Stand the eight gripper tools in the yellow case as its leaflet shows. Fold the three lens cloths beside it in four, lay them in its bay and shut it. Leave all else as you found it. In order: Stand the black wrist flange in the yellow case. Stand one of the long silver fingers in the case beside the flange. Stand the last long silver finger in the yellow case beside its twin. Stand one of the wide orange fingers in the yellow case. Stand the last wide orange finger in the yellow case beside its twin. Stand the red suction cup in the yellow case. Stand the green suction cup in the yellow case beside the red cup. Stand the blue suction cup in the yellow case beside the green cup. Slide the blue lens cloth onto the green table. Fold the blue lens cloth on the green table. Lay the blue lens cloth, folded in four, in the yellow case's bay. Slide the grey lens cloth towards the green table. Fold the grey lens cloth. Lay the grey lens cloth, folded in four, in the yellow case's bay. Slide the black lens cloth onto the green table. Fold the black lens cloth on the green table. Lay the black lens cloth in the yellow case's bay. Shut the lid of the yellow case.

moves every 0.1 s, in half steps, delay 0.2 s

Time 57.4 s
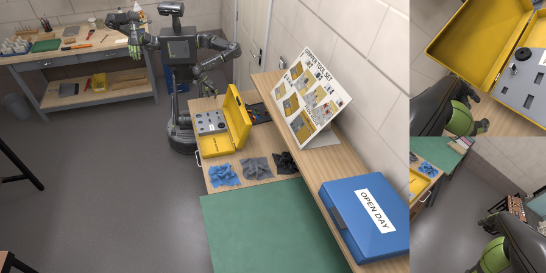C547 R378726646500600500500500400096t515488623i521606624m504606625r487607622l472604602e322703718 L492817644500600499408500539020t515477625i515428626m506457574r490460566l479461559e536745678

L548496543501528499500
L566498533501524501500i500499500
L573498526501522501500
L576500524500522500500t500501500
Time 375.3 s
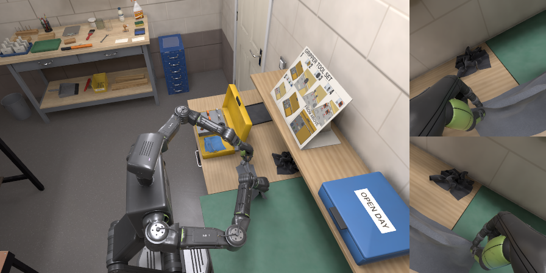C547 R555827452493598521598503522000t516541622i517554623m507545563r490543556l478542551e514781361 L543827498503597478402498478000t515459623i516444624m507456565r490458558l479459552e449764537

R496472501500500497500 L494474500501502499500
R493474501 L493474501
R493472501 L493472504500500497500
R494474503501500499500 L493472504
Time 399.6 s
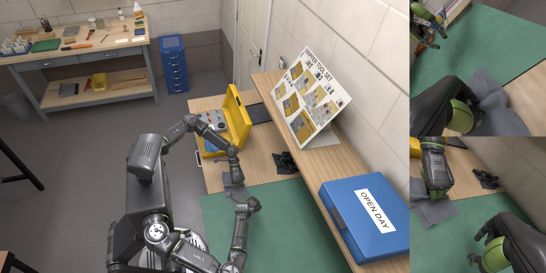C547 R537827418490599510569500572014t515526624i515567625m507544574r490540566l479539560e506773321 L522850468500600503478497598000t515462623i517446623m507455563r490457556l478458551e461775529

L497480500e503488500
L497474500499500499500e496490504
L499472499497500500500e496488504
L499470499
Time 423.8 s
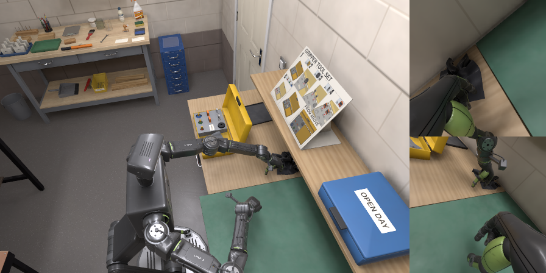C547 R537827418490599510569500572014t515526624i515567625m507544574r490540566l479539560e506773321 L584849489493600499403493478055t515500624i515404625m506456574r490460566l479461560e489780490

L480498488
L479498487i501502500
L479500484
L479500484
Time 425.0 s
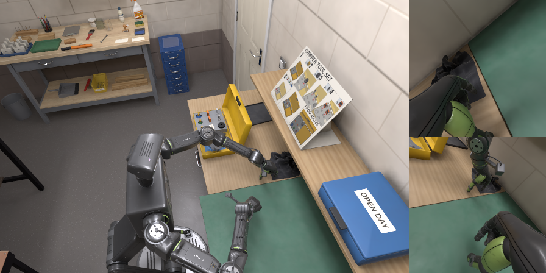C547 R537827418490599510569500572014t515526624i515567625m507544574r490540566l479539560e506773321 L574849480494600499403494478054t515500624i515406625m506456574r490460566l479461560e484774502

L482500481
L483500480499502501500i501502501
L485500481
L483500483501502501500i501503501
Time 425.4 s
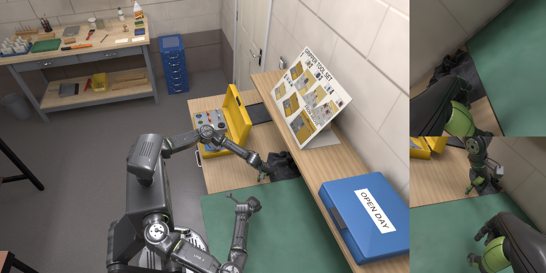C547 R537827418490599510569500572014t515526624i515567625m507544574r490540566l479539560e506773321 L570849476494600498403494478054t515500624i515405625m506456574r490460566l479461560e484774504

L483500483501502501500
L485500481i501503500
L485502481
L483502483
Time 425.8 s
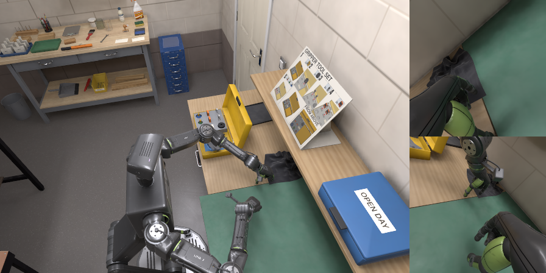C547 R537827418490599510569500572014t515526624i515567625m507544574r490540566l479539560e506773321 L567849472494600499402494479054t515500624i515406626m506456574r490460566l479461560e483773505

L482500481499502501500
L483500480
L485500481e506494494
L485500481
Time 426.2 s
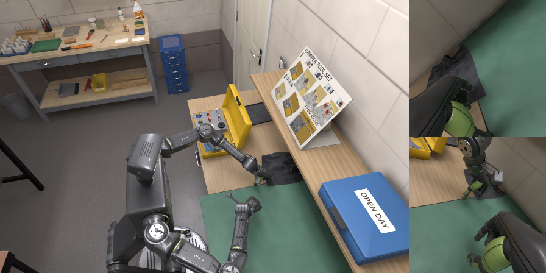C547 R537827418490599510569500572014t515526624i515567625m507544574r490540566l479539560e506773321 L564849468494600499402494479054t515500624i515406625m506456574r490460566l479461560e483773506

L483500480
L485500481500502503500i500502501
L485500481
L485502481500502500500i500502500
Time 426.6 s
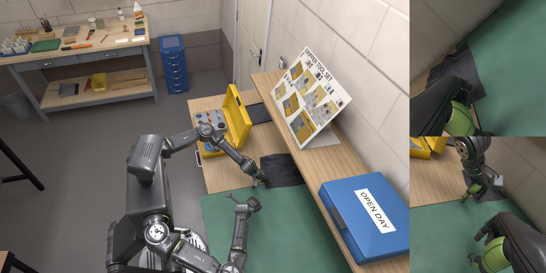C547 R537827418490599510569500572014t515526624i515567625m507544574r490540566l479539560e506774321 L561849465493600499402493480054t515500624i515406625m506456574r490460566l479461560e483771505

L482502481i500502500
L483502483i500501500
L485500484
L486500483500502503500
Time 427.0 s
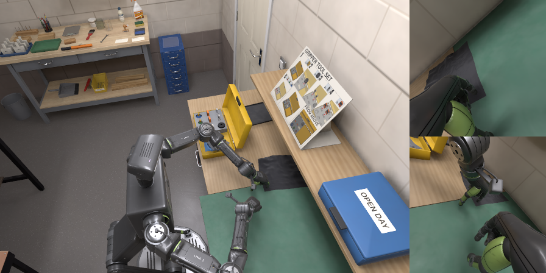C547 R537827418490599510569500572014t515526624i515567625m507544574r490540566l479539560e506774321 L558849461494600499402494481054t515500624i515406625m506456574r490460566l479461560e483771505

L486500483
L485500481
L485502481
L485502481499502501500
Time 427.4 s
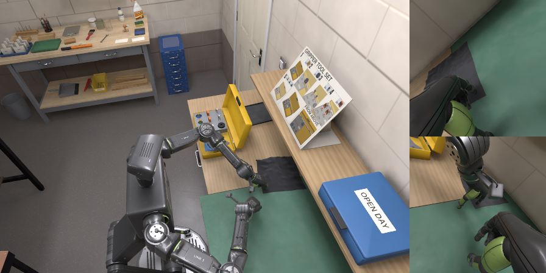C547 R537827418490599510569500572014t515526624i515567625m507544574r490540566l479539560e506774321 L556849457493600499402493481054t515500624i515406625m506456574r490460566l479461560e483771505

L483500483
L483500483i501502500
L485502481500502500500
L483502480
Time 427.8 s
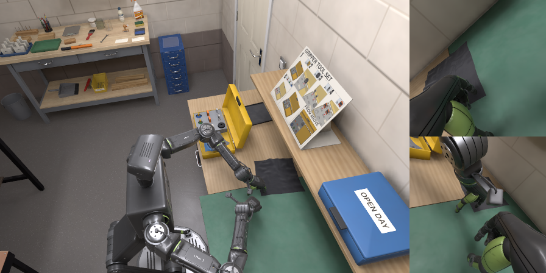C547 R537827418490599510569500572014t515526624i515567625m507544574r490540566l479539560e506774321 L553849453493600499402493482054t515500624i515406625m506456574r490460566l479461560e484771504

L483500483i501501501
L483500483
L485500481e507494487
L485500481500502503500e506496489
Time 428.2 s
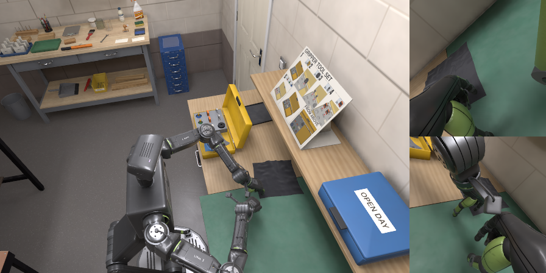C547 R537827418490599510569500572014t515526624i515567625m507544574r490540566l479539560e506774321 L550849450494600499402494483054t515500624i515405626m506456574r490460566l479461560e484772504

L485502481e506504489
L485502481e503502494
L482502481
L483502483499502501500
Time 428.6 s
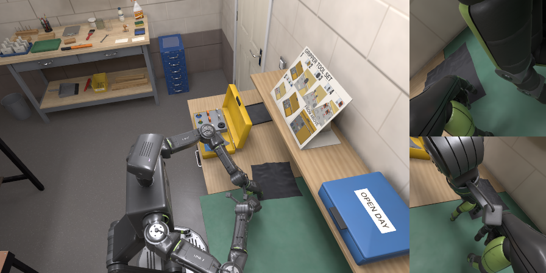C547 R537828418490599510569500572014t515526624i515567625m507544574r490540566l479539560e506774321 L547849446494600499402494483054t515500624i515405626m506456574r490460566l479461560e485771502

L486502483i501503500
L486502486
L489502489
L493502493
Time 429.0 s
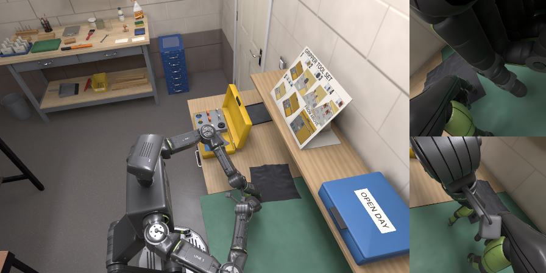C547 R537827418490599510569500572014t515526624i515567625m507544574r490540566l479539560e506774321 L544849442494600499401494484054t515500624i515406625m506456574r490460566l479461560e485771501

hold
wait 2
R499498499
R500498494
R502498487 L496500499
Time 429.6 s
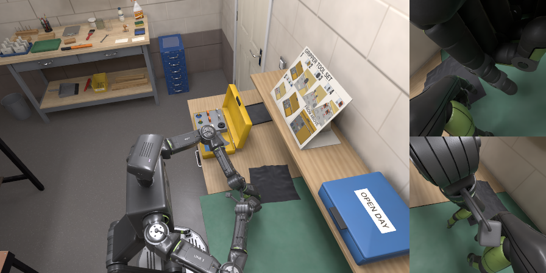C547 R537827418490599510569500572014t515526624i515567625m507544574r490540566l479539560e506774321 L544849441494600499401494484054t515500624i515406625m506456574r490460566l479461560e486771501

R502498484
R503498480 Li500503501
R505498479 L497502500
R505498479 L496502499
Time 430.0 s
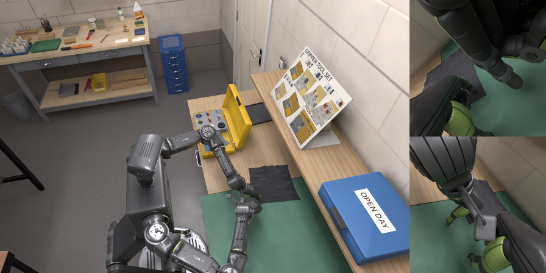C547 R538827415490599510569500572014t515526624i515567625m507544574r490540566l479539560e505773318 L544849441494600499401493484054t515500624i515406625m506456574r490460566l479461560e486771501

R505498476 Li500502500
R503498477 L496502499
R505498479
R505498479e490494484 L496502499
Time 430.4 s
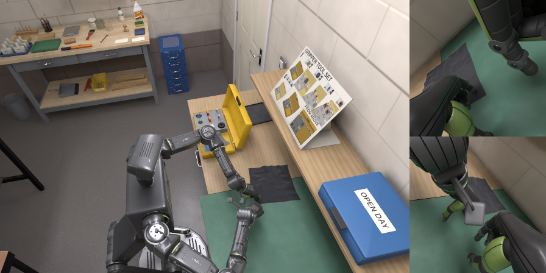C547 R539827409490599510569500572014t515526624i515567625m507544574r490540566l479539560e503773314 L543849441494600499401494484054t515500624i515406625m506456574r490460566l479461560e486772501

R505498476e490488484 L494502500
R503498475e487496481 L492502497
R502498476499502499500i500501500e489502486 L490502493
R502498476500504500500e489500486 L486500489501502501500i501502501
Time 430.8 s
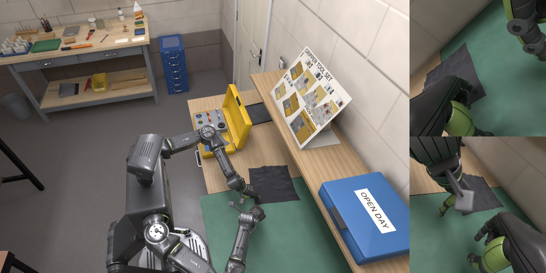C547 R541827404490599510569500572014t515526624i515567625m507544574r490540566l479539560e500772311 L543849440494600499401494484054t515500624i514406625m506456574r490460566l479461560e486771500

R503496477501504499500e489496486 L482502484
R500498477500504500500 L483502483
R500498480500504500500t501499500 L482502481
R502498479500504500500 L480502483i501503500
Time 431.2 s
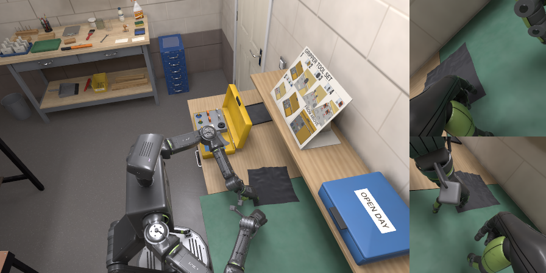C547 R542827399491599510571499570014t515526624i515568625m507544574r490540566l479539560e497772307 L540849437494600500401494485054t515500624i515405626m506456574r490460566l479461560e486771499

R500498477500504500500t500499500i500501500 L480502483499502501500
R499498479500504500500 L482502484i501504500
R499498479501504501500t500499500 L482500484
R502498479501504501500 L482500481500502503500
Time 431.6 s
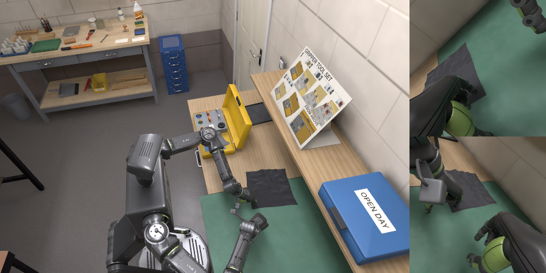C547 R542827394491599511573500568015t515525624i515568625m507544574r490540566l479539560e495771304 L537849433494600499401494485054t515500624i515406625m506456574r490460566l479461560e487772498

R502498479500504500500 L482502481
R499498479500504500500 L480502483i501501501
R500498477500504500500i500501500 L480502483
R500498477500504500500 L480502483
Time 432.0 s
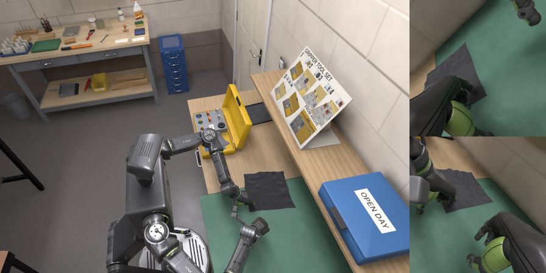C547 R543827389491599512575500566016t515525624i515568625m507544574r490540566l479539560e492771301 L533849429494600500401494486053t515500624i515407625m506456574r490460566l479461560e488773495

R500498477500504500500t500499500 L483502483499502501500i501502500
R499498479500504500500 L482502481
R499498479500504500500 L480502483e506498486
R500498477500504500500 L480502483
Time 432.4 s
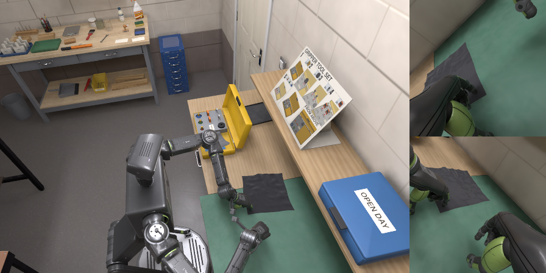C547 R543827384491599512577499563017t515524624i515569625m507544574r490540566l479539560e488771298 L530849426494600499401494487054t515500624i515406625m506456574r490460566l479461560e489774493

R502498476500504500500i500501500 L480500480i501503501
R502496476500506500500 L480500480500502503500
R500496477t500499500 L480502483i500503501
R499498479500504500500 L482502484
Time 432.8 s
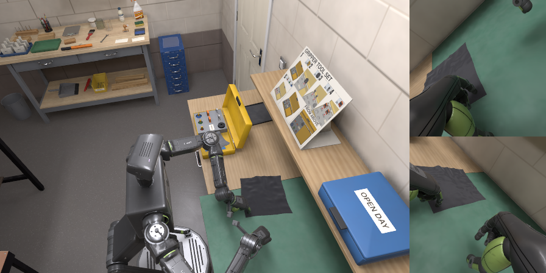C547 R544827378491599513579499561018t515524624i516570625m507544574r490540566l479539560e485771295 L526849421494600499401494487054t515500624i516406625m506456574r490460566l479461560e490774490

R500498480500504500500 L480502483
R502498479500504500500 L482502481
R500498477500504500500i499501500 L482502481500502503500
R499498479501504501500 L482502481
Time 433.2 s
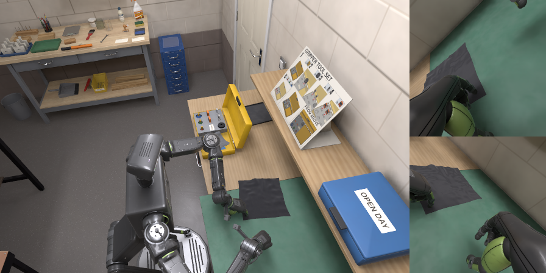C547 R544827373491599513581499558019t515523624i516570625m507544574r490540566l479539560e482770293 L523849417494600499401494487054t515500624i515405626m506456574r490460566l479461560e491775487

R499498479501504501500t500499500 L480502483i501504500
R502498479500504500500 L482502484499502501500
R502498479500504500500 L480502483
R500498477500504500500 L480502483
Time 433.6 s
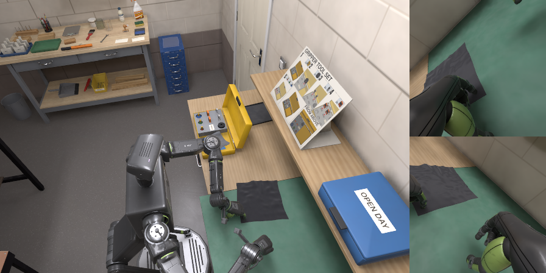C547 R544827368491599514583499556019t515523624i515571625m507544574r490540566l479539560e479770290 L520849414493600499401493488054t515500624i515407625m506456574r490460566l479461560e491776485

R499498479500504500500 L480502483i501502500e505500479
R499498482500504500500 L485502484i501501500
R500498486500504500500i500501500 L487502487
R500496489 L490502493
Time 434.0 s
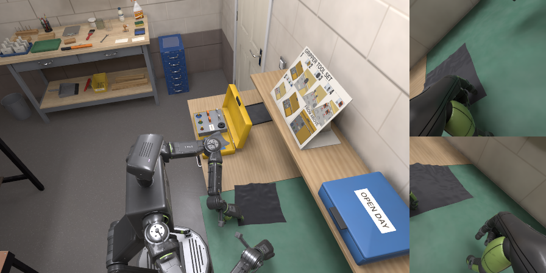C547 R545827363491599515585499553020t515522624i515571625m507544574r490540566l479539560e476769289 L516849410494600499401494489053t515500624i515407625m506456574r490460566l479461560e492776481

R499496493 L492502494i500501501
L494502497501502501500
hold
R499498501
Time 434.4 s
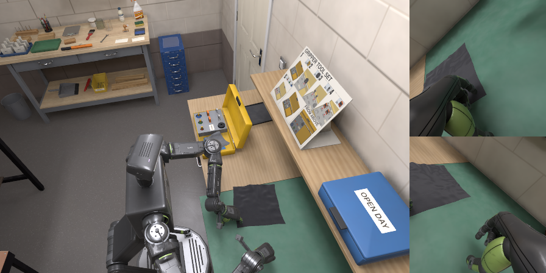C547 R545827361492599515585499552020t515522624i515572625m507544574r490540566l479539560e475769288 L515849408494600499401494489054t515500624i515405625m506456574r490460566l479461560e492776480

Li501503501
hold
hold
R497498503
R499498504 Li502503500
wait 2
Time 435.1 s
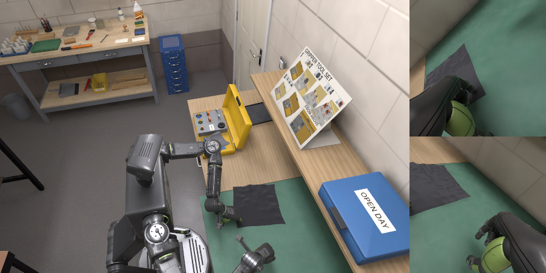C547 R545827361492599515585499552020t515522624i515572625m507544574r490540566l479539560e475769288 L515849408494600500401494490054t515500624i514406626m506456574r490460566l479461560e492776480

hold
hold
R501496507 L496490501
R505498514500502500500t500498500i500501500 L497478503
R508500526500504500500 L507466513497500500500i499500500
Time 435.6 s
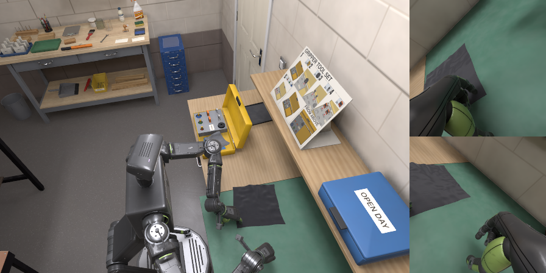C547 R545827361491599515585500552020t515522624i515572625m507544574r490540566l479539560e476769288 L514849408494600500401494490054t515500624i516407625m506456574r490460566l479461560e492776480

R511504537500506500500t500497500i500503500e529502519 L512464527494500500500t500498500i499501500
R514510548500510503500e539502526 L522470548493500498500t500499500i499500500
R515516555500514503500t500496500i500504500 L529476564493502498500t500499500
R513518557501516501500 L533480571490502498500t500494500i500505500m500500499r500500499l500500499
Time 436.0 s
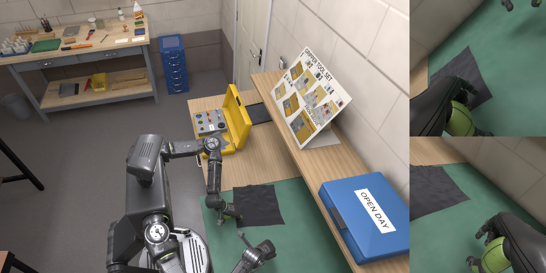C547 R548828367492598516587500549024t515520624i515574626m507544574r490540566l479539560e482770293 L516842411494600497401493490052t515499624i515409626m506456574r490460566l479461560e491772488

R512516555503516500500t500496500i500504500 L535482570490500498500t500497500i500502500m500501500r500501500l500500499e471484570
R509516555501516501500 L535486570492500497500t500495500i500504500m500501500r500500499e470482563
R508518557501516501500t500496500i500503500 L535490567492500497500t500499500i500499500m500500501r500500501l500500501
R506518561501516501500 L537496567492502497500t500495500i500504500m500499500r500499500l501500500
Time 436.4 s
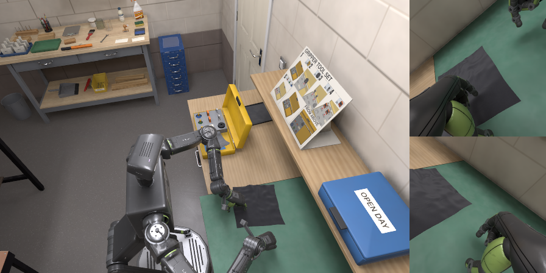C547 R551833379492598518592501538030t514516624i515578626m507544574r490540566l479539560e491774300 L524839426495599491401494491046t515495624i515411626m506457574r490460566l479461559e484768503

R505520562501518501500t501497500i500503500 L543502567492502497500t500499500i500499500r500500501l500500501
R501520564500518500500i500502500e538520553 L544508566493500498500t500495500i500504500m500500499r500500499l500500499
R498520564500518500500t500497500i500503500e535518553 L543514564494500497500t500500501i500499500m500501500r500501500l500500501
R495520564501518499500t500498500 L544516563493502496500t500496500i500504500m500500499r500500499l500500499
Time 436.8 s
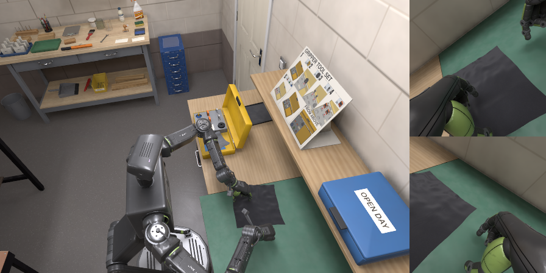C547 R553837393492598520597502526035t515512624i515581626m507544574r490540566l479539560e499778310 L534839441496599485400495492042t515492624i515413626m506456574r490460566l479461560e477768514

R495520564501518499500t500498500i500502500 L544516563493502496500t500501500i500499500m500500501r500500501l500500501
R495516555500516500500 L539512554494500497500t500496500i500504500m500500499r500500499l500500499
R497514545500514500500t500498500i500501500 L531510546496500499500t500502500i500500499m500500501r500500501l500500501
R498510533500510500500t500499500 L522506531496500499500
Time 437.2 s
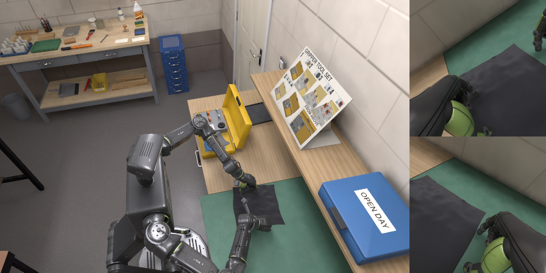C547 R553842407495598521599502513039t515510624i515584626m507544574r490540566l479539560e505784322 L544843454498598480400497494039t515490625i515415626m506457574r490460566l479461559e473770519

R498506521500506500500 L515502521497500497500i500498500e497498503
L507500510
R497498503
L499498499500500500500
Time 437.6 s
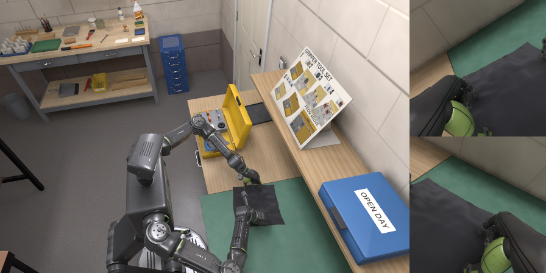C547 R553844413496598522600502506040t515509624i515584626m507544574r490540566l479539560e507786328 L548844460499597478400498494040t515491625i515415625m506456574r490460567l478461560e471770520

hold
hold
L497498500
hold
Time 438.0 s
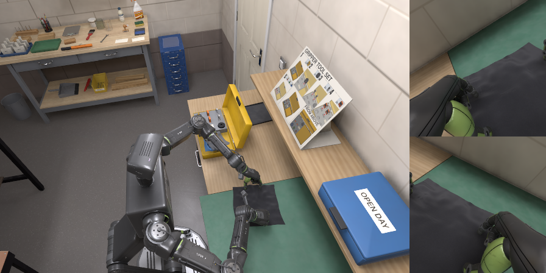C547 R553845413496598522600502506040t515509624i515584626m507544574r490540566l479539560e507786328 L549844460499597477400498494041t515491625i515415625m506456574r490460567l478461560e472770520

R499498499
R499498496 L500500500
hold
L499498499
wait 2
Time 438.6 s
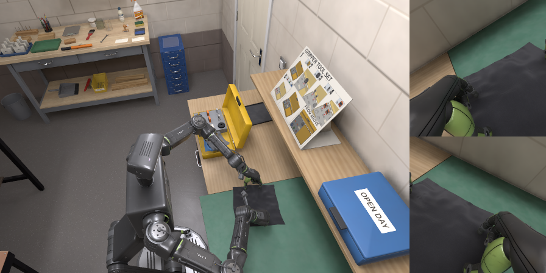C547 R553845413497598522600502506040t515509624i515584626m507544574r490540566l479539560e507786328 L549845460499597477400498494041t515491625i515415625m506456574r490460567l478461560e472771520

R499500501 L500500500
hold
R500502500 L501504499
R501504499 L504506499
R503506500 L506506500
R501508501 L506508500
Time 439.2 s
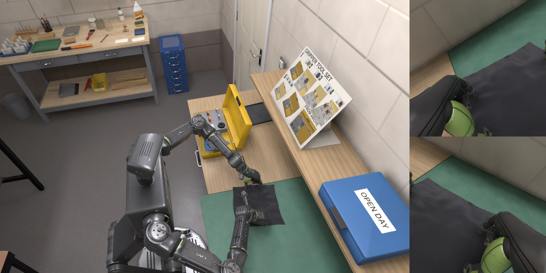C547 R553845413497598522600502506040t515509624i515584626m507544574r490540566l479539560e507786328 L549845460499597477400498494041t515491625i515415625m506456574r490460567l478461560e472771519

R500510500 L503510500
R499512499 L499510499
R499510499 L499510499
R499508499 L500508500
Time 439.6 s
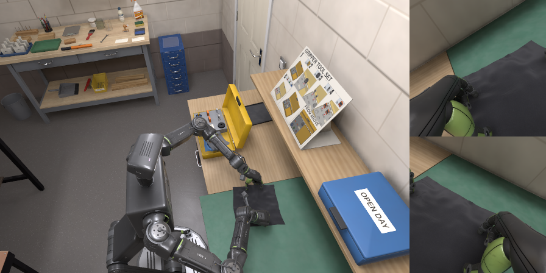C547 R554848413496598522600502506040t515509624i515584626m507544574r490540566l479539560e506788328 L551848460499597477400498494041t515491625i515415625m506456574r490460567l478461560e473773519

R497506500 L499504501
R497506500i500501500 L497504500
hold
Li500501500
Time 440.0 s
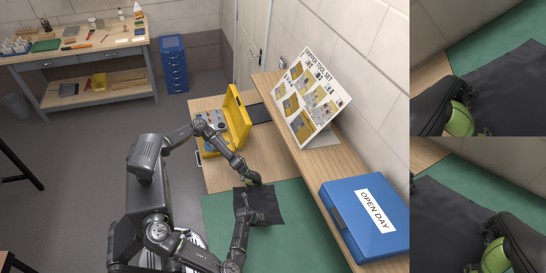C547 R554849413497598522600501506040t515509624i515584625m507544574r490540566l479539560e506788329 L551849460499597477400498494041t515491625i515415625m506456574r490460567l478461560e473774518

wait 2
R499506499t500504500i500497500l500500499 L500502500t500498500i500503500r500500499l501500499
R501506499t500508500i501492500m500500498r500500498l500501498 L501502499t500492500i500509500m500500498r500500498l501500498
R503506500t500513499i501488499m500500497r500500497l500500497 L503502500t501486499i501514499m500500497r500500497l501500497
R500506500i501489499m500500497r500500497l501500497 Lt501485498i501515498m500500497r500500497
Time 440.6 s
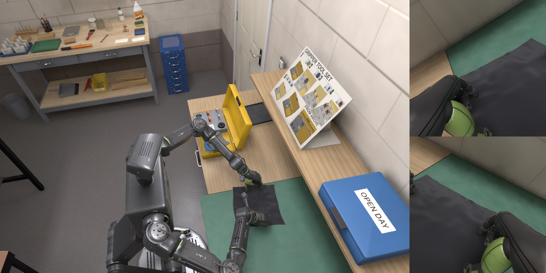C547 R554849413498598522600501506037t515511624i515582625m507544574r490540566l479539559e506788329 L551850460500597477400498494039t515491625i515416625m506456574r490460566l479461560e473774518

R497506500t500498500i500501500m500500502r500500502l500500502 L500502500t500486498i501514498m500500497r500500497l501500497
R500504500500500503500t500496501i499504501r500500502l500500502 L501502499t500491499i500507499m500500497l500500498
Ri499505501 L503500500t500498500i500501500m500500499l500500499
R501504499i499502501l500500501 L503500500t499505501i499494501m500500502r500500502l500500502
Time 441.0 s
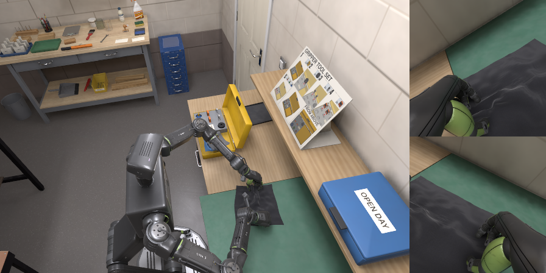C547 R555849413497598522600501506025t515518624i516574624m507544573r490540565l479539558e506788329 L552850461499597477400498494014t516474623i516434624m506456570r490460562l479461556e474774517

R504506499t500507499i500496500m500500499l501500500 L504500499t499509501i499491502m500499503l500500503
R504506499t501512498i501490499m500500497r500500497l500500498 L504500499t499507501m500500502r500500502
R501506499500500503500t501515498i501488498l501500497e504494504 L503500500501500501500t499505501i499495501m500500502r500500502l500500502
R500504500t501512498i501489498m500500497r500500497 L503502500t499499501i499497501m500500503
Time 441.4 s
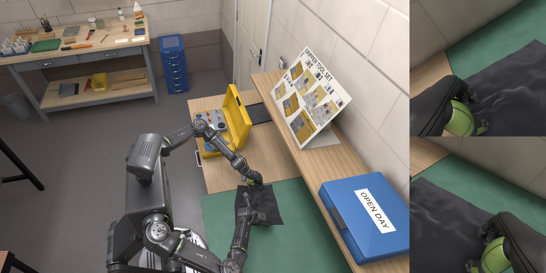C547 R556849413497597522600501506022t515520624i516571625m507544573r490540565l479539559e507788330 L553850460499597477400498494020t516478624i516430625m506456572r490460564l479461558e474774517

R500502500i500493499m500500497r500500497l501501497 L503502500t500492499i500503500m500500501
R501502501t500502500i500498500m500500497 L501502501499500501500t501486498i501509499m500500497r500499498l500500498
R503500500t499499501i499501501m500500497r500500497l500500498 L501502501t501484496i501513497r500500497l501500497
R501500499499500501500t499498501i499503501l500500498 L500502500t501488497i501512497m500500497
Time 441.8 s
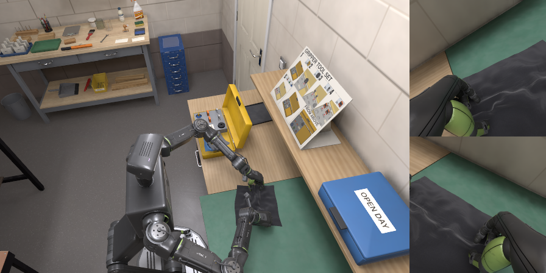C547 R557849413496597522600503506002t516534622i517559623m507544569r491540561l479540555e507787330 L554850460499598478400497494018t515476624i516431625m506456573r490460565l479461559e475774516

R501500499t499497501i499504501m499500500r499500500l500499500 L501500499t500492498i500508498m500500497r500500497l501499497
R503502500t499496501i499506502m500499503r499500504l500500502 L503498500t500498500i500502500m500500497r500500497
R503502500t499496501i499506502m500498505r500500504l500500505 L503496500t499503502i499497502m500500497l500500498
R501502499i499506502m500500506r500501505l500500505 L504498499m500500497r499499497l500500498
